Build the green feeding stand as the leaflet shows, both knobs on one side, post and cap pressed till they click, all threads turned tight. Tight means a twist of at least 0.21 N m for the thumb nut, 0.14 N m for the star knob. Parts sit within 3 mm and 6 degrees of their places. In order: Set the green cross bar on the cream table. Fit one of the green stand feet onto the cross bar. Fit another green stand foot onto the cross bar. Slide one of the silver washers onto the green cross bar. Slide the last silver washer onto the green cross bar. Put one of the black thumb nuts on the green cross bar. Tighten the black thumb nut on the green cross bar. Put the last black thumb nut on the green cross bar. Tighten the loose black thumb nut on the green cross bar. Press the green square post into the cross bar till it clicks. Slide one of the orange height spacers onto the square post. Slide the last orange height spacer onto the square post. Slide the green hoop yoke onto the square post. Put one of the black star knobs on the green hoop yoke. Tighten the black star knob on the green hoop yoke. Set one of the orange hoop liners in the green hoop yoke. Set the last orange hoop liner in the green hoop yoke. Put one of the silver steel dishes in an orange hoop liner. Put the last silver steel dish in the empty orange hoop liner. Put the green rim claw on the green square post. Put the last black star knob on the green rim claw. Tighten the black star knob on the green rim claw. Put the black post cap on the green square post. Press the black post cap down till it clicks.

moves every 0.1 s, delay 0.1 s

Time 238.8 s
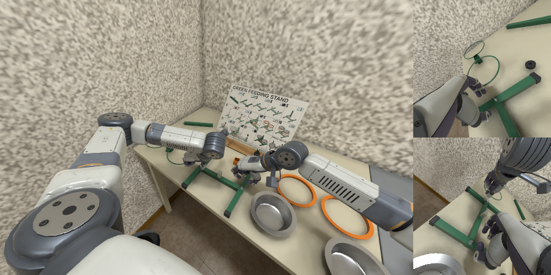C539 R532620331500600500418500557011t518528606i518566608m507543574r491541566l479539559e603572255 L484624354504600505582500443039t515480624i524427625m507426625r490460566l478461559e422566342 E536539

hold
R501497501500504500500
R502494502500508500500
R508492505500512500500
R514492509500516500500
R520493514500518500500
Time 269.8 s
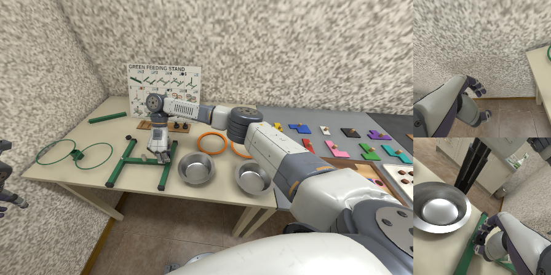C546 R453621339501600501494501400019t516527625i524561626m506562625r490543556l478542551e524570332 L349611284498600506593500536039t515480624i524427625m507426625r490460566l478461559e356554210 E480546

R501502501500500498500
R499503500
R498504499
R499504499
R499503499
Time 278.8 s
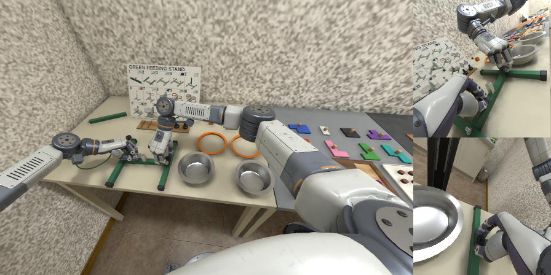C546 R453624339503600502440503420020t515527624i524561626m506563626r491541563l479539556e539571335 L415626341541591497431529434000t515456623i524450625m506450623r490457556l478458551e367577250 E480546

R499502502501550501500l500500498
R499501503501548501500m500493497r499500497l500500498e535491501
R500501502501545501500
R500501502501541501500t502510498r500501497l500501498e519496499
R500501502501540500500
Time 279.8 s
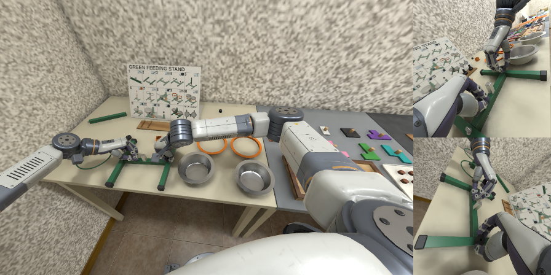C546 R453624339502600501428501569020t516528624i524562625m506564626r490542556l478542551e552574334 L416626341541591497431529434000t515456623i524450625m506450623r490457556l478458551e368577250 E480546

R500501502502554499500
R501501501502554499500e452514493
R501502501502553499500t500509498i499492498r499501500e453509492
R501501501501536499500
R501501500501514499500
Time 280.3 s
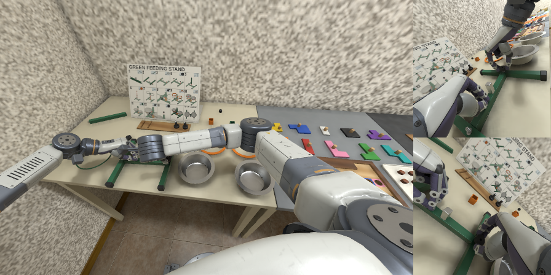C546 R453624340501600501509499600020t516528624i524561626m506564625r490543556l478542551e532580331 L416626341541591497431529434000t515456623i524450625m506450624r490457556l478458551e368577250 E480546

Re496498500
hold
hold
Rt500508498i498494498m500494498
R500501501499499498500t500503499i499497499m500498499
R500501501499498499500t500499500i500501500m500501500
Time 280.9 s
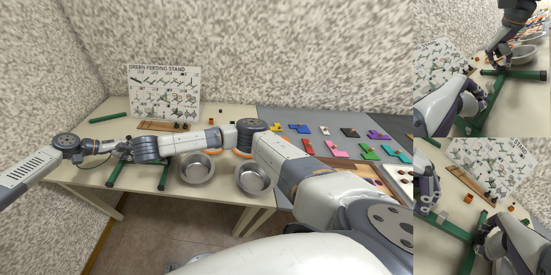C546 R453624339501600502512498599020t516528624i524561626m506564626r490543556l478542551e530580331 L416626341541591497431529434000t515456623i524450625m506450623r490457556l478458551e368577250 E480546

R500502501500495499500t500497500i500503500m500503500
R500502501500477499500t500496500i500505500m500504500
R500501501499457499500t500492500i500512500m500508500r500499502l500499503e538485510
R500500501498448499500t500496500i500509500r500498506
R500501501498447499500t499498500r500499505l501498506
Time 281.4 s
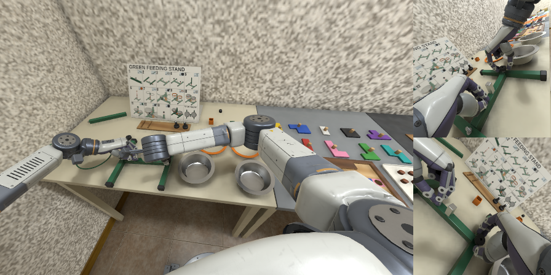C546 R453624339503600501468500595035t516521624i524571626m506571626r490542558l478541552e544575334 L416626341541591497431529434000t515456623i524450625m506450623r490457556l478458551e368577250 E480546

R499501501498446499500i500500499l500499504e539484503
R498501501499447500500i500499500r500500502l500500503e530479503
R499500501499452500500r500500502l500500502e519478503
R499500501499458500500r500500502
R498500502498461500500r500500502l501500501
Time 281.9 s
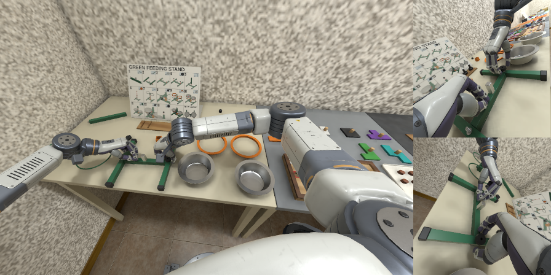C546 R453625339504600502405503530038t515520624i524573626m506573626r490541563l478540558e557566336 L415626341541591497431529434000t515456623i524450625m506450623r490457556l478458551e368577250 E480546

R499500503498462500500l501500501
R499500502499462501500
R499501501499461500500r500499501
R499501501499457499500
R499501501498454499500
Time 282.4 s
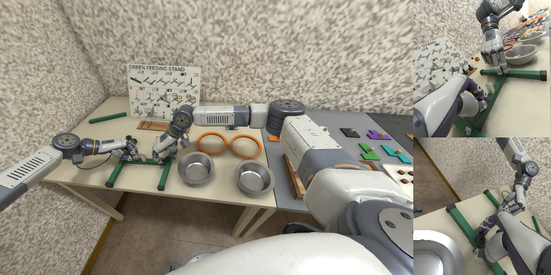C546 R453624339503600502409503459038t515520624i524573626m506573626r490541565l479540559e550568336 L415626341541591497431529434000t515456623i524450625m506450623r490457556l478458551e367577250 E480546

R499502500498450499500
R499501500499447499500t500505500i500494500m500494500
R499501501499446499500
R499501501499453499500t500505500i500493499m500494499
R499501501499472499500t500504500i500493499m500494499
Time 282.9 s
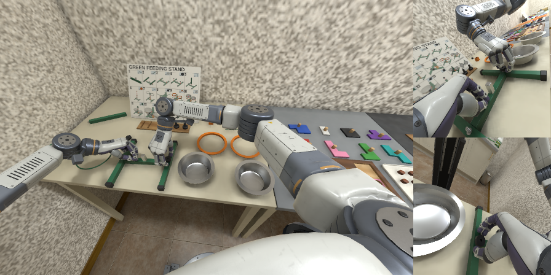C546 R453624339502600501480501402028t515525624i524567626m506568626r490540566l479540559e524569333 L416626341541591497431529434000t515456623i524450625m506450623r490457556l478458551e368577250 E480546

Rt500499500m500494500
Ri500496500
R499501502501501499500i500496501m500495500
R499501502501502500500m500500499
R499502502500507500500t500502500i499500500m500498499e507497503
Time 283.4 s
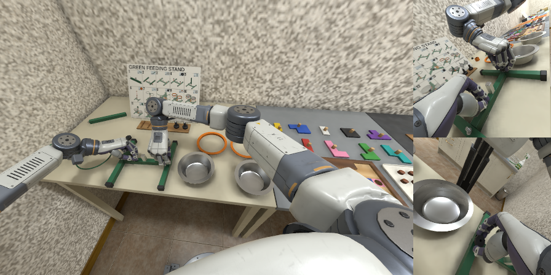C546 R453624339502600501495501400023t515524624i524560626m506562626r490540566l479540559e522569332 L415626341541591497431529434000t515456623i524450625m506450623r490457556l478458551e368577250 E480546

R499502502501525500500t500507499i499498499m500496499
R499502503501544500500t500511498i499496498m500494498r500500497l500500498
R500502503501552501500t500512497i499494497m499493497e554506507
R500501503501553501500i499494498r500500497l501500497
R499501502501551501500m499492497r500500497
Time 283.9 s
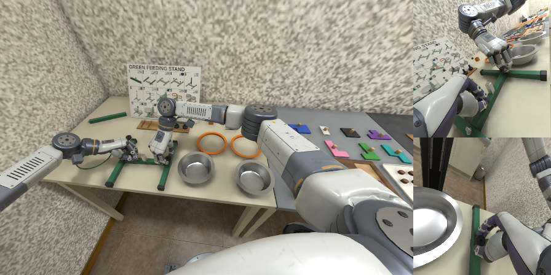C546 R453624339503600502436503423020t514527624i524560625m506562626r490540563l479540557e543570335 L415626341541591497431529434000t515456623i524450625m506450623r490457556l478458551e368577250 E480546

R499501502501548501500t502510498l501501498e538491501
R500501502501544501500r500500497l500500498
R500501502501540501500
R500501502501538501500r500501497l500500498e513497499
R501502502501539500500
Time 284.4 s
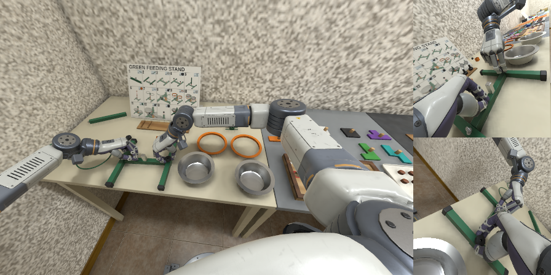C546 R453624339503600501400503496019t515527624i524560625m506563626r490540559l479540554e556566336 L416626341541591497431529434000t515456623i524450625m506450623r490457556l478458551e368577250 E480546

R501502501501540500500
R501502501502542500500r500501498l500501498
R501502501502546500500
R501501502502550500500
R501502501501553500500t501508498m500490496r500502499l500501499
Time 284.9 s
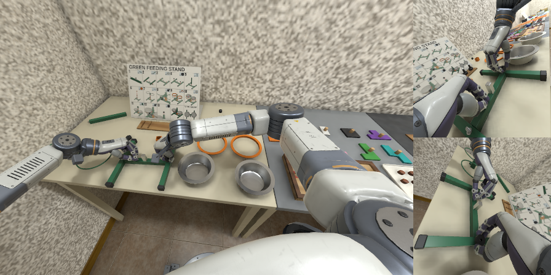C546 R453624339503600501427501568019t516528624i524561626m506563626r490542556l478541551e550572335 L416626341541591497431529434000t515456623i524450625m506450623r490457556l478458551e368577250 E480546

R501502501501553500500e458516495
R501501501502554500500
R501501500502547500500e458512491
R500501499501527499500
R500501500
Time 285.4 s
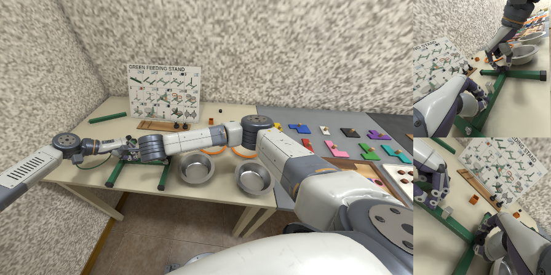C546 R453624340501600501509499600019t516527624i524560626m506562626r490543555l478542550e531578332 L416626341541591497431529434000t515456623i524450625m506450623r490457556l478458551e368577250 E480546

R501501500500502499500
hold
hold
R500501501500499499500t499506499i499496499m500495498
Rt500501500i500499500m500499500
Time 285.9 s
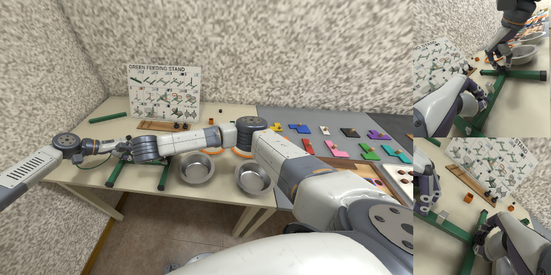C546 R453624340502600501512498599020t517527624i524560626m507562626r490543555l478542550e530578331 L416626341541591497431529434000t515456623i524450625m506450623r490457556l478458551e368577250 E480546

R500501500500499500500t500499500i500502500m500502500
R500501500500495500500t500497500i500504500m500504500
R500502501499477499500t500493499i500509499m500508499r500499501l500500501
R499502502499457499500t499493500i500512499m500510499r500498504l500498503
R499501502499449500500t499497500i499508500m500506500l501497504e546483509
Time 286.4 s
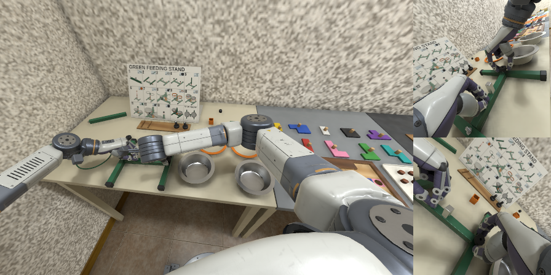C546 R453625339503600501478499597035t517520624i525570625m507571625r490542557l478541552e539576333 L416626341541591497431529434000t515456623i524450625m506450623r490457556l478458551e368577250 E480546

R499500501498447500500t499500500i499503500r500498506l501499504
R499500500498447499500r500500504l501500502
R499500501498449499500t499501500i500499500r500500502l500500502e530482502
R499500502498454500500r500500502e519476503
R499500502499459501500r500499503l500500502
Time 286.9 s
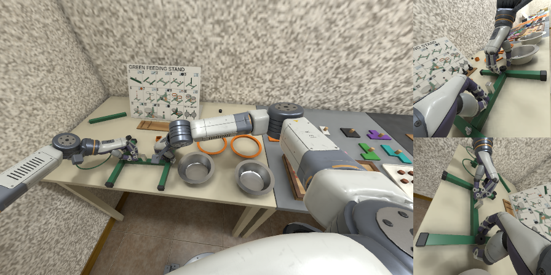C546 R453625339504600501408503539038t515520624i524573625m507573626r490541563l478539556e556566336 L415626341541591497431529434000t515456623i524450625m506450623r490457556l478458551e368577250 E480546

R498500502499461501500r500500502
R498500502498463500500r500500502l500500502
R498500502498463500500
R498501501499462500500e486515499
R499501501499457500500l501500501e478527496
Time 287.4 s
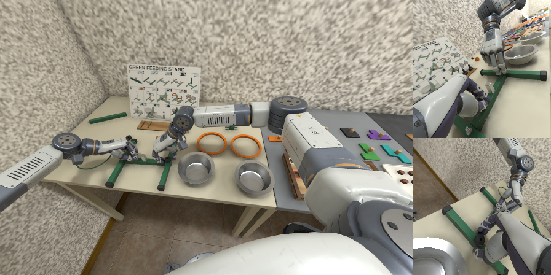C546 R453624339503600502405503469038t515521624i524573625m507573626r490540566l478539559e553566336 L416626341541591497431529434000t515456623i524450625m506450623r490457556l478458551e368577250 E480546

R500502501499453499500
R500502501498449499500
R498501501499448499500t500504500i500495500m500494500
R498501500499447499500
R499501501499450499500t500504500i500495500m500494499
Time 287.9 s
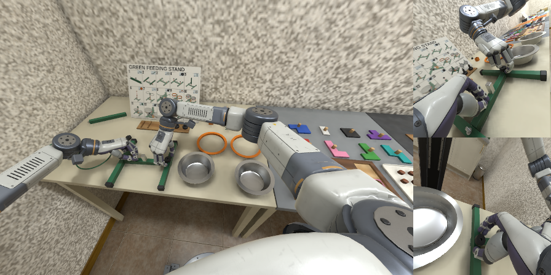C546 R453625339502600501470501405031t515523624i524569625m507569626r491540566l479539559e530571333 L416626341541591497431529434000t515456623i524450625m506450623r490457556l478458551e368577250 E480546

R500501502500470499500t500504500i500495500m500494499e468491495
Ri500495500m500495500
R500501502t499499500i500495500m500496500
Ri500495500m499500500
R499501502500501499500i500495500
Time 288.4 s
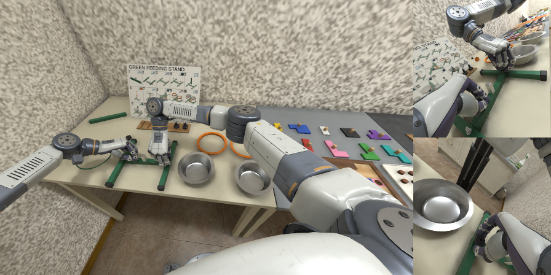C546 R453624339502600501496501400024t515524624i524562626m506563625r491540566l479539559e522569332 L415626341541591497431529434000t515456623i524450625m506450623r490457556l478458551e368577250 E480546

R499501502500505499500t500501500i500499500m500499500
R499501502501523500500t500506499i499498499m500497499r500500499l500500499
R499502502501543501500r500500497l500500497
R499502503501551501500t501506499i499497499m500496499e553506507
R499501503501553501500t501506499r500500497l500500498
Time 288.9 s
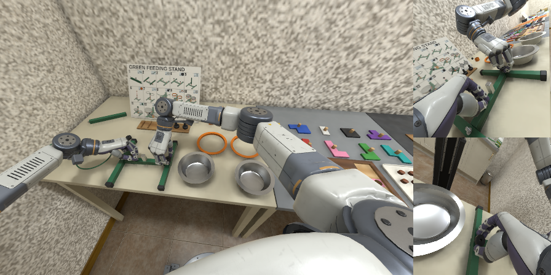C546 R453624339503600502446503416021t514526624i524561625m506563625r491540564l479540557e537571335 L415626341541591497431529434000t515456623i524450625m506450623r490457556l478458551e367577250 E480546

R499501502501552501500t501507499i499496499m500495499r499500497l500500498
R499501502501550501500t501508498i499495498m500494497l501501498e540492501
R500501502501546501500t501509498i499494498m500493497r500500497l501501498
R500501502501542501500t502510498l500501498e522495499
R500501502501540501500t502509498r500501497l500500498
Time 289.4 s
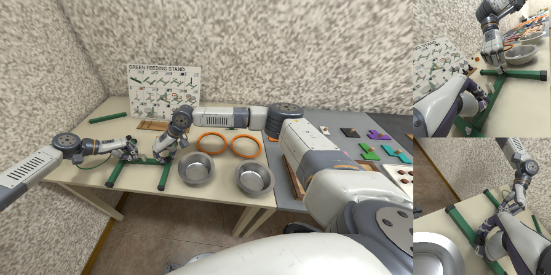C546 R453624339503600501401503490020t514527624i524561625m507563625r490540560l479541554e556569335 L416626341541591497431529434000t515456623i524450625m506450623r490457556l478458551e368577250 E480546

R500502502501540501500l500500498
R500502502502541500500r500501498l500501498
R500501501502544500500
R500502502501549501500
R500502502501552501500m499492497r499501499
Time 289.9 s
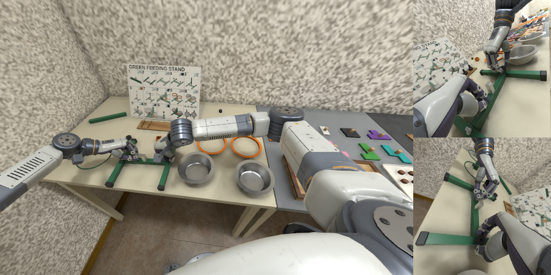C546 R453625339502600501424501565020t515528624i524561625m507563625r490541557l478542551e553573334 L416626341541591497431529434000t515456623i524450625m506450623r490457556l478458551e368577250 E480546

R500501502502553500500
R500501501502554499500
R500502501502554500500e452513491
R500501501502542500500e462505493
R500501500501520499500
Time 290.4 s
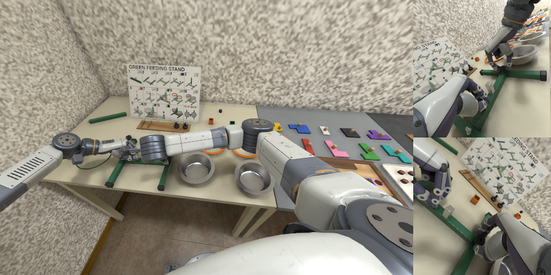C546 R453625340501600501507499600020t516527624i524561625m506563625r490542556l478542551e532581331 L416626341541591497431529434000t515456623i524450625m506450623r490457556l478458551e368577250 E480546

Rt499507498i499495498m500494497r500501499
Rt499508498i499494498
R500501501t499509498m500493497
Rt500505499i499497499m500497499
Rt501500500i499500500m499500500
Rt500498500i500502500m500502500
R500501501500498500500t500496500i500504500m500504500
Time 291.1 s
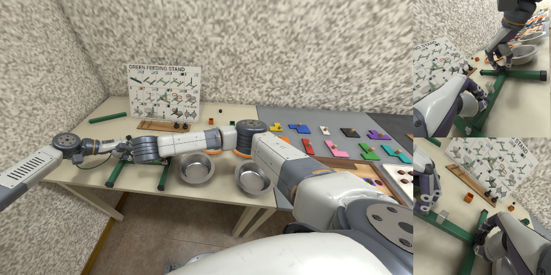C546 R453625339502600501512498599022t516526624i524563625m506564626r490543556l478542551e530581330 L416626341541591497431529434000t515456623i524450625m506450623r490457556l478458551e368577250 E480546

R499501501500486499500t499492500i500510500m500510500r500498502l500499501
R499501501499465499500t499494500i500511500m500508500r500497504l501497503e530487509
R499501502498452499500t499498500i500506500r500499506l501498505
R499501502498448500500r500500504l500499503e546483508
R499501500498447500500i500499500r500500502l500500502
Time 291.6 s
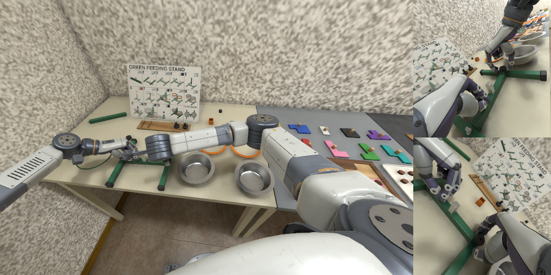C546 R453625339503600501459500591039t515520624i524574625m506573625r490540561l479539555e546575334 L415626341541591497431529434000t515456623i524450625m506450623r490457556l478458551e368577250 E480546

R499500500498446500500r500500502l500500502
R499500501498449500500r500500502e525478503
R499500502499456500500r500500502l501500502
R498500502499460500500r500500502l501500502
R498501501498462500500r500500502
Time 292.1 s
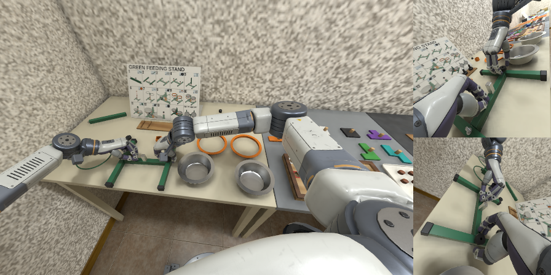C546 R453625339504600502403503523038t515520624i524573625m506573625r490540564l479539558e557566336 L416626341541591497431529434000t515456623i524450625m506450623r490457556l478458551e368577250 E480546

R498500502498463501500r500500502l500500501
R499500502499462501500l500500501
R499501501499459500500
R499501500498455499500
R499501500498452499500
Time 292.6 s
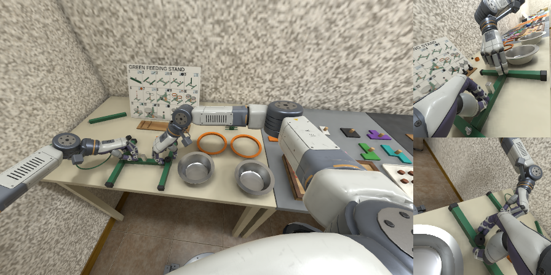C546 R453625339502600502413503451038t515520624i524573625m506573625r490540566l479539560e548569336 L415626341541591497431529434000t515456623i524450625m506450623r490457556l478458551e367577250 E480546

R499501501499449499500i500499500m500498500
R499501501499447499500t500504500i500495500m500495500
R499501501499447499500i500495500m500495500
R499501501499460499500t500504500i500495500m500495500e458491492
Rt500503500i500495500m500495500
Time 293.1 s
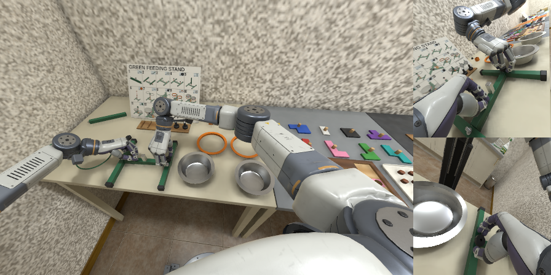C546 R453625339502600501489501401030t515524624i524568625m506568625r490540566l479539560e523569332 L416626341541591497431529434000t515456623i524450625m506450623r490457556l478458551e368577250 E480546

Rt500499500i500495500m500495500
Rt500498500i500495500m500495500
R499501502500501500500i500495500m500495500
R498501501500502500500i500494500m500499500
R499502502501516500500t500501500i500498500m500498499
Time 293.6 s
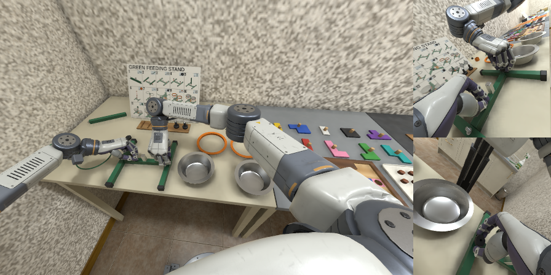C546 R453625339502600501495501400024t515523624i524561626m506562626r490540566l479539560e522568332 L416626341541591497431529434000t515456623i524450625m506450623r490457556l478458551e368577250 E480546

R499502502501536500500t500505500i499498499m500497499r500500499l500500499
R499502503501549501500t501510498i498496498m500495498r500500497l501500497e550506508
R499501503501553501500t501511498i499495498m500493497
R499501502501551501500r500500497l501501497
R499501502501549501500m499493497r500500497e541493502
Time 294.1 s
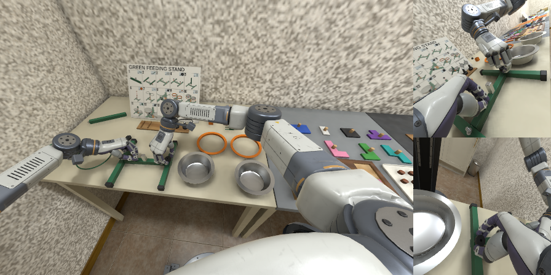C546 R453625339503600502428503430020t515526624i524560625m507562626r490540563l479539557e546570335 L416626341541591497431529434000t515456623i524450625m506450623r490457556l478458551e368577250 E480546

R500501502501546501500r500500497l500500498
R500501502501542501500r500500497l500500498
R500501502501539501500l500500498e517495499
R501501502501539501500r500501497l500501498
R501501501501539500500
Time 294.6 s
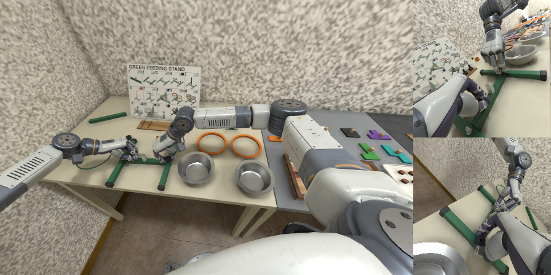C546 R453625339503600501400503503020t515527624i524560625m506562626r490540559l479540554e557566335 L416626341541591497431529434000t515456623i524450625m506449624r490457556l478458551e368577250 E480546

R500502501501540500500
R500502501501544501500t501507498i498494498m500491497r500501498l500501498
R501501501501548501500
R501501501502552500500
R500502501502553500500r499501499e460514497
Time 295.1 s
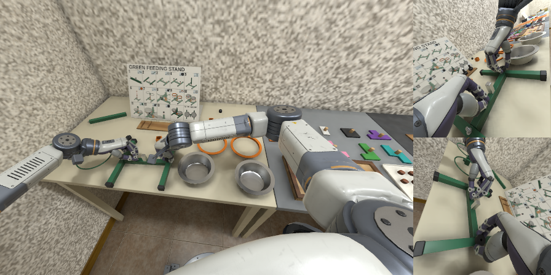C546 R453625339502600501434501575020t515528624i524561625m506563626r490542556l478541551e548574334 L416626341541591497431529434000t515456623i524450625m506450623r490457556l478458551e368577250 E480546

R500501501502553500500
R501501501501553500500
R501501500501538499500
R500501499501517499500
R500501500
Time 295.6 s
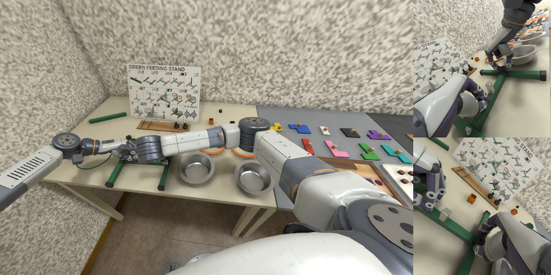C546 R453625340502600501510498599020t516527624i524561625m506562626r490542556l478542551e531580331 L416626341541591497431529434000t515456623i524450625m506450623r490457556l478458551e368577250 E480546

hold
Rt499507498m500493497
Rt499503500i500498500m500497499
R500501500500499499500t500499500i500501500m500501500
Rt500498500i500503500m500503500
R500501501499498500500t500496500i500504500m500504500
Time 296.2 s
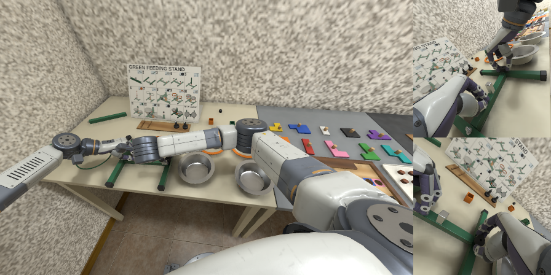C546 R453625339502600502511498599022t516526624i524562626m507564626r490542556l478542551e530580331 L416626341541591497431529434000t515456623i524450625m506450623r490457556l478458551e368577250 E480546

R500501501499483500500t499492500i500511499m500511499r500498502l500499501e516491506
R499501501499462499500t499496500i500511499m500509499r500498506l501498506
R499501502499450499500t499499501i500506500m500505500r500499505l500499504
R499501501498447499500t500501500r500500503l500499503e545484507
R499501501498446500500t500501500r500500502l500500502
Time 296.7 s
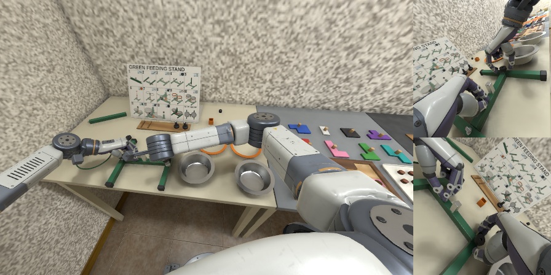C546 R453625339503600502455500589039t515520624i524573625m507574626r490541561l478540555e546573335 L416626341541591497431529434000t515456623i524450625m506450623r490457556l478458551e367577250 E480546

R499500501498447500500e534483502
R499500501498451500500r500500502l501500502e522477503
R499500502499457500500r500500502
R498501502499461500500r500500502l501500502
R498500502498463500500r500500502
